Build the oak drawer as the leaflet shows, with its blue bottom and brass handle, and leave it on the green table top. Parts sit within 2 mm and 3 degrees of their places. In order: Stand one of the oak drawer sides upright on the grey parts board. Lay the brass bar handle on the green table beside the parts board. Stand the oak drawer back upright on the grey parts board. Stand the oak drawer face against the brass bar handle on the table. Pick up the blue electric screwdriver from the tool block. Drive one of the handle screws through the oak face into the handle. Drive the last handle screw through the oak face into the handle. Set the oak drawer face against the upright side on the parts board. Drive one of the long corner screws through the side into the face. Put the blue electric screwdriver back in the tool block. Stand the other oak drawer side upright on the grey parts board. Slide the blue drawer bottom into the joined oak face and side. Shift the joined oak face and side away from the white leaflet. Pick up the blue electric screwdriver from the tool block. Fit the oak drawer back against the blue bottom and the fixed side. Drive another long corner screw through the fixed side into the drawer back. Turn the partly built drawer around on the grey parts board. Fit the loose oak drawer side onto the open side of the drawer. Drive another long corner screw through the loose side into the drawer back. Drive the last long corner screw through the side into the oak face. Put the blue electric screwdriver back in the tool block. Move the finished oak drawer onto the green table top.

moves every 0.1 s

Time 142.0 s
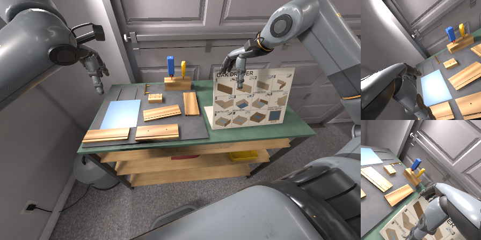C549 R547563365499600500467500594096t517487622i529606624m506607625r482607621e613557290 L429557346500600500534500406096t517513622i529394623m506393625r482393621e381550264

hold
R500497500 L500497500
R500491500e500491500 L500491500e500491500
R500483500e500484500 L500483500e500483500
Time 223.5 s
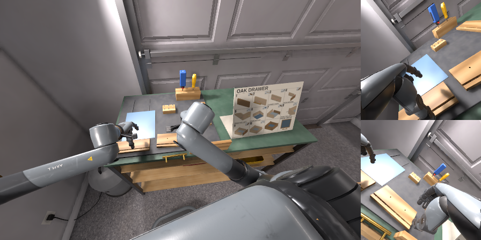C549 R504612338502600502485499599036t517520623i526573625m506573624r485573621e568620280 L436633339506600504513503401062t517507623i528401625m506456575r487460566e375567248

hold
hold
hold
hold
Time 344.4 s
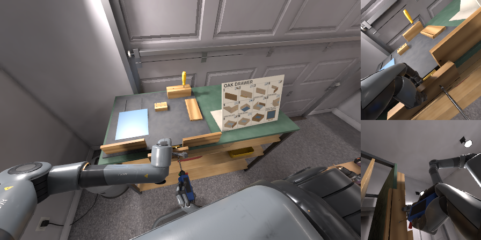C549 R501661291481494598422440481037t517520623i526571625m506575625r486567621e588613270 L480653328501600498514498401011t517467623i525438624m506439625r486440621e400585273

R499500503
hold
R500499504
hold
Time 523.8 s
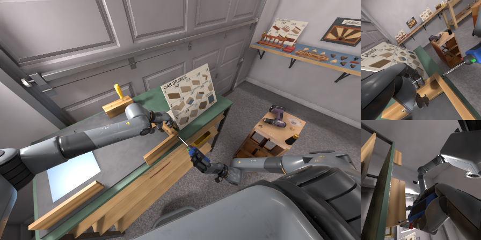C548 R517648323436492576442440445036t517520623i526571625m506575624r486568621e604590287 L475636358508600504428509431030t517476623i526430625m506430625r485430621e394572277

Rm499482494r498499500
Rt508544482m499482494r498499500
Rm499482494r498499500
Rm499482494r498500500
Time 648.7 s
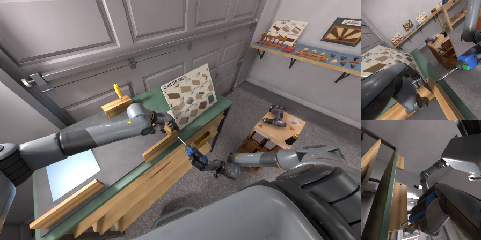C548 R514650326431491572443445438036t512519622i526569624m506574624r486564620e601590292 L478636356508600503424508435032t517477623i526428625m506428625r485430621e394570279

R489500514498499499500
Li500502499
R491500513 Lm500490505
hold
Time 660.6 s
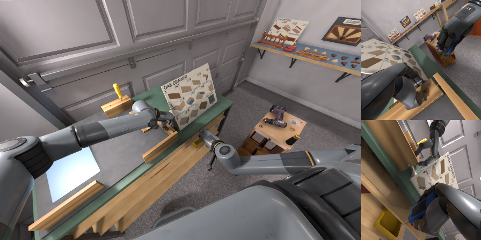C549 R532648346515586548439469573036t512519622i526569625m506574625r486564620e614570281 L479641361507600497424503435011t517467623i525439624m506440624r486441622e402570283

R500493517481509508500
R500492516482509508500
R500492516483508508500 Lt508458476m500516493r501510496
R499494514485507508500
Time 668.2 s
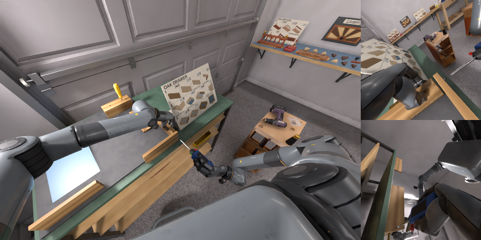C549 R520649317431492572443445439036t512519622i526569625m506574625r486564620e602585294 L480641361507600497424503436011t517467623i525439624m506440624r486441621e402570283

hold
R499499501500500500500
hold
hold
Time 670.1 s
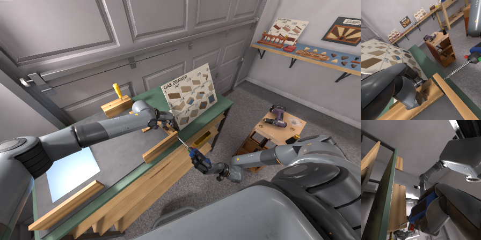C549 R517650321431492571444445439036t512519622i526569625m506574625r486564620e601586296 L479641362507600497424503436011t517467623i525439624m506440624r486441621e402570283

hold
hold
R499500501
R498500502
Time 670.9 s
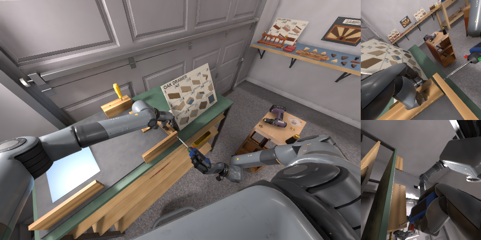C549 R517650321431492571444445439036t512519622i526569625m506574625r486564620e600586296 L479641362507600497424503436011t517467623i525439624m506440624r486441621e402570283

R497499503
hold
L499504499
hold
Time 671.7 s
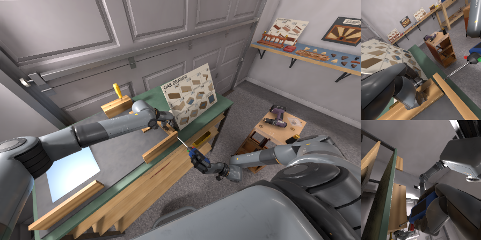C549 R516650322430491571444445438036t512519622i526569625m506575625r486564620e600586296 L479641362507600497424503436011t517467623i525439624m506440624r486441621e402570283

R497499504
R497499504t507545482m500483494
hold
R496499504
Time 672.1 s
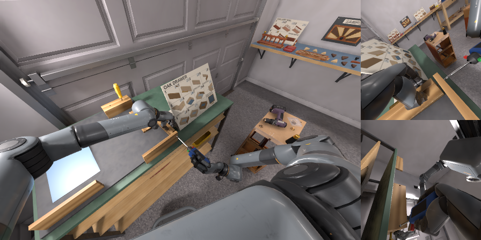C549 R516650322430491571444445438036t511519622i526569625m506575625r486564620e600586296 L479641362507600497424503436011t517467623i525439624m506440624r486441621e402570283

hold
hold
hold
R497499504
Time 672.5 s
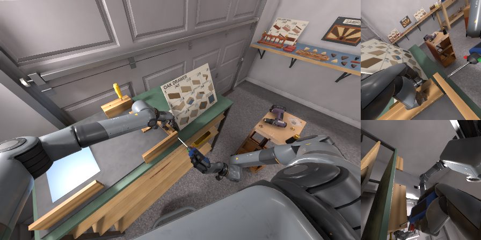C549 R516650322430491571444445438036t511519622i526569625m506575625r486564620e600586296 L479641362506600497424503435011t517467623i525439624m506440624r486441621e402570283

hold
R497499505
hold
hold
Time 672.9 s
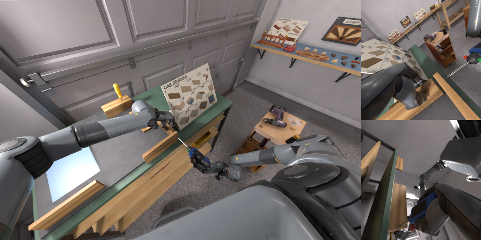C549 R516650322430491571444445438036t511520622i526569625m506575625r486564620e600587296 L479641362506600497424503435011t517467623i525439624m506440624r486441621e402570283

R496498504
hold
R496499505
Rt509545482r500496499
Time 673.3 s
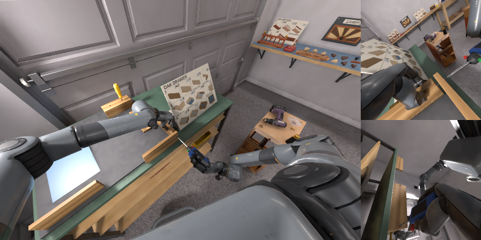C549 R516650322430492571444445438036t511520622i526569625m506575625r486564620e600587296 L479641362506600497424503435011t517467623i525439624m506440624r486441621e402570283

hold
hold
hold
R498499503 Lt508459477m500517491
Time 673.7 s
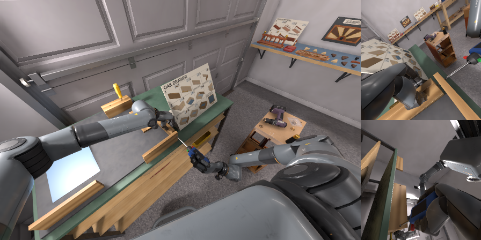C549 R516650322430491571444445438036t511520622i526569625m506575625r486564621e600587296 L479641362506600497424503435011t517467623i525439624m506440624r486441621e402570283

R499499502
hold
hold
hold
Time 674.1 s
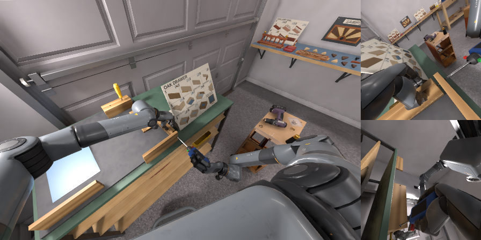C549 R516650322430491571444445438036t511520622i526569625m506575625r486564621e600587296 L479641362507600497424503435011t517467623i525439624m506440624r486441621e402570283

R499499502
hold
Rt510545482
hold
hold
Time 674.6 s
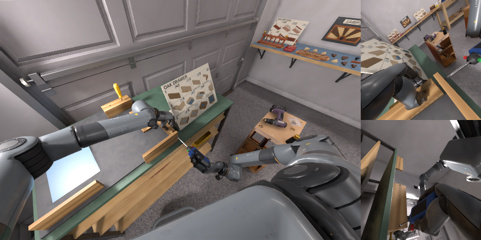C549 R516650322430491571444445438036t512519622i526569625m506575625r486564621e600586296 L479641362507600497424503435011t517467623i525439624m506440624r486441621e402570283

hold
hold
R499499501
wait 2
R500500501
R501500500500500499500 L501503497
R501499499501500498500
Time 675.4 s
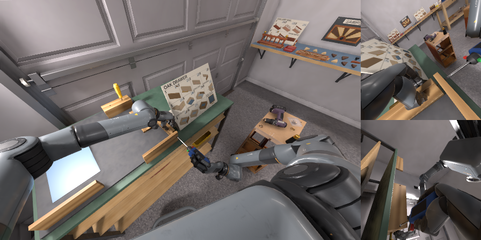C549 R516650322430491571444446438036t512519622i526569625m506575625r486564621e600586296 L479641362507600497424503435011t517467623i525439624m506440624r486441621e402570283

R502499498501501498500 L501503496
R503500497501501498500r500498499 L502502496
hold
hold
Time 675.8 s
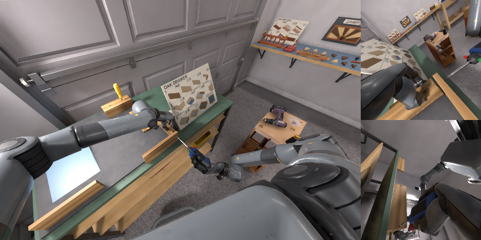C549 R517650321430492571443448437036t512519622i526569625m506575625r486564620e601585296 L480641361507600497424503435011t517467623i525439624m506440624r486441621e402570283

R501500499500500499500r500496499
hold
R500499500
Rr500498499
hold
hold
Rr500496499
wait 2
Rr500498499
hold
L500502499
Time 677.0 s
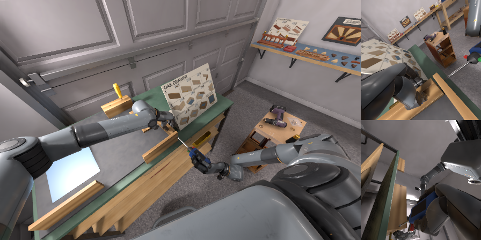C549 R517650321430492571442448437036t512519622i526569625m506575625r486564620e601585296 L480641361507600497424503435011t517467623i525439624m506440624r486441621e402570282

R499500500t508545482r500496499 L500501500500500500500t507465484i498521491m500514493r500507497
Lt502486496i499508498m500506498r500503499
Lt500501500i500499500m500499500r500499500
Rr500498499 Li500499500
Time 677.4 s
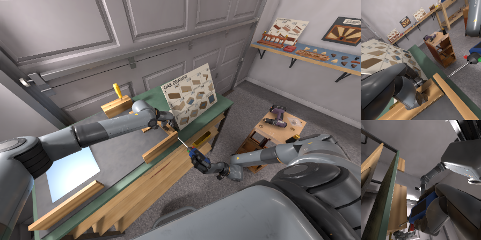C549 R517650321430492571442448437036t512519622i526569625m506575625r486564621e601585296 L479641361507600497423503436015t517470623i525438625m506439625r486440622e402570283

Lt500501500i500498500m500498500r500498500
Lt500501500i500498500m500498500r500498500
Rr500496499 Lt500505500i500495500m500495500r499494500
Lt500508500i501491500m500491500r499490499
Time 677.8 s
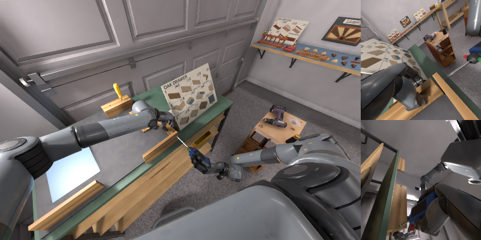C549 R517650321430492571442448437036t512519622i526569625m506575625r486564620e601585296 L479642361506600497424503435022t517473623i525434625m506435624r486436622e402570282

Lt500506500i501494500m500494500r499492499
Lt500503500i500498500
Lr500499500
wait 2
Lt500499500
hold
L500497500
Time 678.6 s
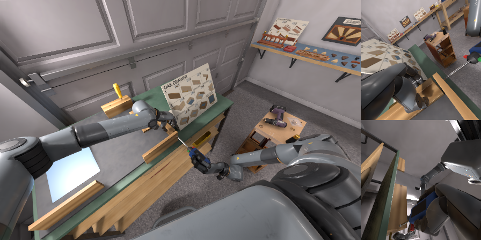C549 R517650321430492571442448437036t512519622i526569625m506575625r486564621e601585296 L480642361507600497424503435030t517477623i526430625m506430625r485429621e402570283

L500493500
L499486499
L498480497
R500499500 L494482494
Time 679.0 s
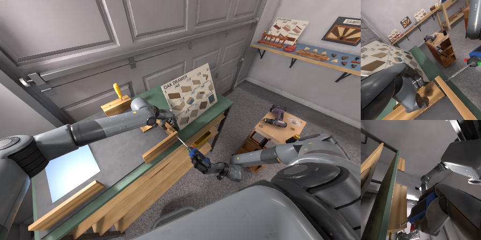C549 R517650321430492571442448437036t512519622i526569625m506575625r486564621e601585296 L479636361507600497424503435030t517476623i526430625m506430625r485430621e400568282

L491489490
L490497489
L492504491e492497494
L495508494
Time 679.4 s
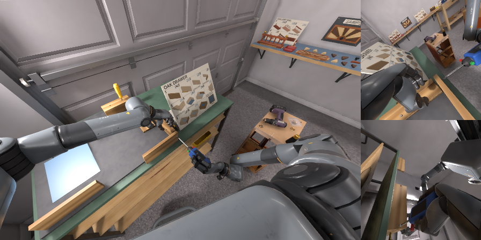C549 R517650321430492571442448437036t512519622i526569625m506575625r486564621e601585296 L476634357507600497424503435030t517476623i526430625m506430625r485430621e396566279

R500500500 L498508498
L499506499
L499506499
Lm500498501
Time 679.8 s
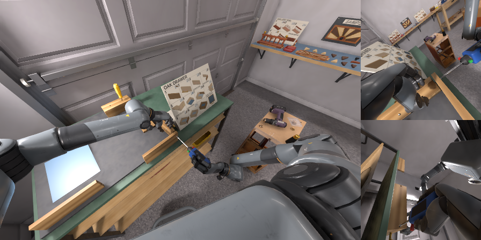C549 R517650321430492571442448437036t512519622i526569625m506575625r486564621e601585296 L475636357507600498424504436029t517476623i526430625m506431624r485430621e395567279

hold
Lm500497502
hold
hold
Lm500496502
R500500501
hold
R500500501 Lm500495503
hold
hold
R500500501 Lm500495503
L499506500
Lm500494503
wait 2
L499507499m500493503
L498509499
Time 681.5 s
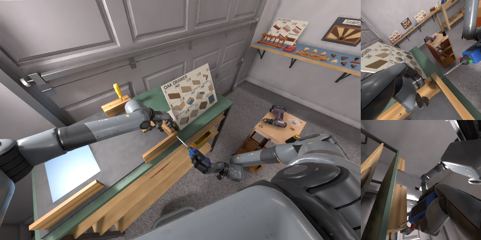C549 R517650322430492571442448437036t512519622i526569625m506575625r486564621e601585297 L475636357507600499424505436029t517476623i526430625m506431624r485430621e395567279

R499500502 L498511498
L498514497498499501500
L498517496m500493503
L497519496
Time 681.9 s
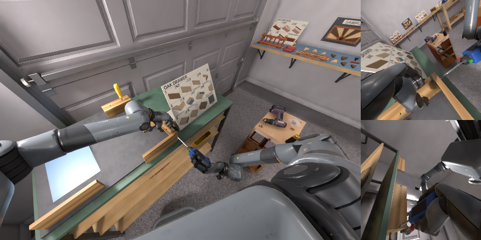C548 R517650322430492571442448437036t512519622i526569625m506575625r486564621e601585297 L475636357507600500424506435029t517476623i526430625m506431624r485430621e395568279

L497521495
L497523495m500492504
L497523495
hold
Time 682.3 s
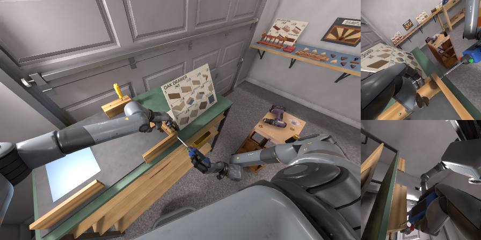C548 R517650322430492571442448437036t512519622i526569625m506575625r486564621e601585297 L475636357508600502424508435030t517476623i526430625m506430624r485430621e394568278

hold
hold
hold
R499501504
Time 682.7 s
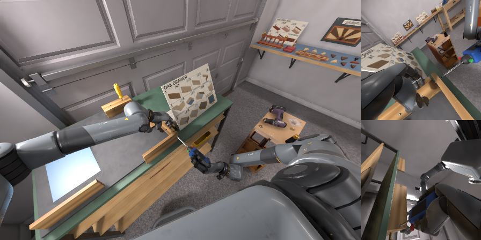C548 R517650322430492571442448437036t512519622i526569625m506575625r486564621e601585297 L475636357509600502424508435030t517476623i526429625m506430624r485430621e394568278

R499501505 Lm500492505
hold
Li500501500
hold
Li500502500
hold
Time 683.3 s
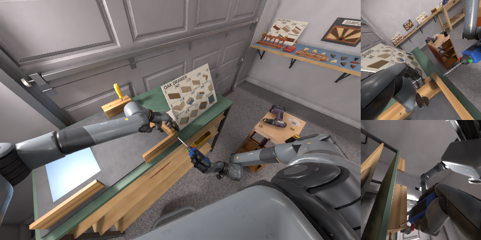C548 R517650323430492571442448437036t512519622i526569625m506575625r486564621e600586298 L475636357508600502424508435030t517476623i526429625m506430624r485430621e394569278

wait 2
Lm500492505
Lm500492506
L497524495
L497526495
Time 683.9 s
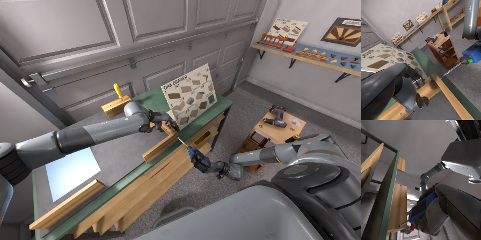C548 R517650323430492571442448437036t512519622i526569625m506575625r486564621e600586298 L475636357508600502424508435029t517476623i526430625m506431624r485430621e394569278

L497528495
Lm500491506
Li500501501m500490506
R500501503499501500500
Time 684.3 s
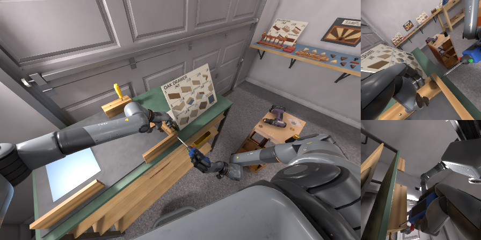C548 R517650323430492571442448437036t512519622i526569625m506575625r486564621e600586298 L475636358509600503424509435029t517476623i526431625m506431624r485430621e394569278

hold
Li500501500m500489505
R499501504
R498501505
hold
R498501506
R497501506 Lm500489505
Li500501499
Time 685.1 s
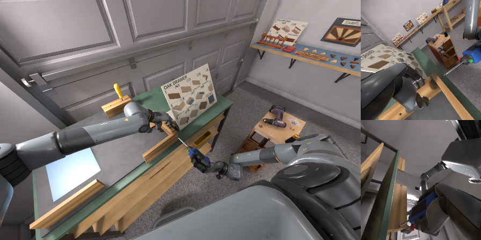C548 R516650323430492571442448437036t512519622i526569625m506575625r486564621e600586298 L475636358509600503424509435029t517476623i526430625m506430624r485430621e394569278

hold
hold
R497500507 Lm500488506
hold
hold
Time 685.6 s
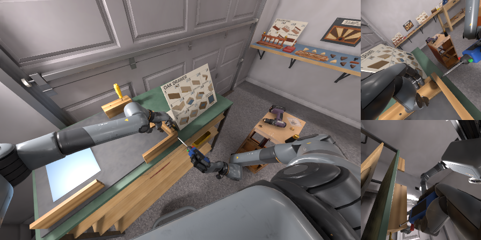C548 R516650323430492571442448437036t512519622i526569625m506575625r486564621e600586298 L475636358508600503424509435030t517476623i526430624m506430624r485430621e394569278

hold
R496501507
R496501508 Li500502500
hold
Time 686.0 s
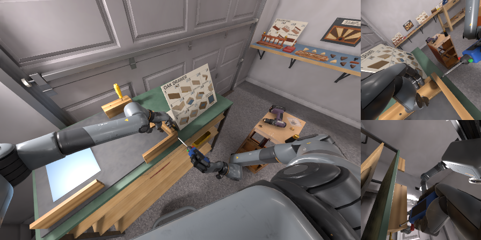C548 R516650324430492571442448437036t512519622i526569625m506575625r486564621e600586298 L474636358508600503424509435030t517476623i526430624m506430624r485430621e394569279

R496500508
R495500508
hold
hold
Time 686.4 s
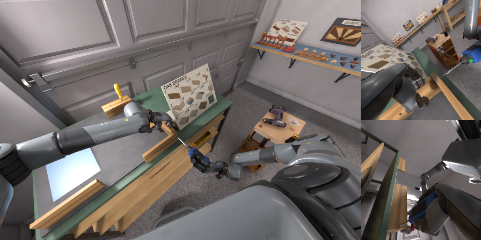C548 R516650324430491571442448437036t512519622i526569625m506575625r486564621e600586298 L474636358508600503424509435030t517476623i526430624m506430624r485430621e394569279

Rt510545483r500497499
hold
hold
Li500502501
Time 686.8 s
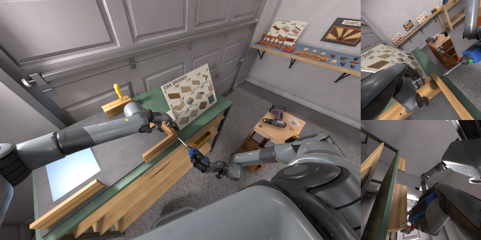C548 R516650324430491571442448437036t512519622i526569625m506575625r486564621e600586298 L474636358508600503424509435030t517476623i526430624m506430624r485430621e394569279

R495500509
hold
R494500509 Li500503500
hold
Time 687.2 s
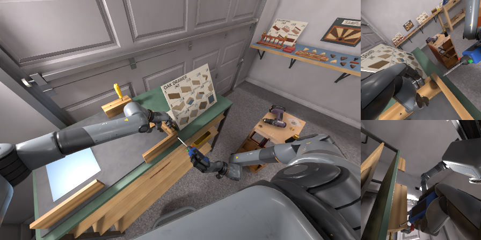C548 R516650324430491571442448437036t512519622i526569625m506575625r486564620e600586298 L474636358509600503425509435030t517476623i526430625m506430625r485430621e394569279

hold
Li500503499
R494500510
hold
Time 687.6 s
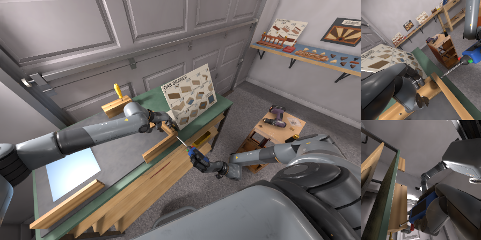C548 R516650324430491571442448437036t512519622i526569625m506575625r486564620e600586299 L474636358508600503424509435029t517476623i526431625m506430624r485430621e394569279

hold
hold
hold
R494500510 Li500501500
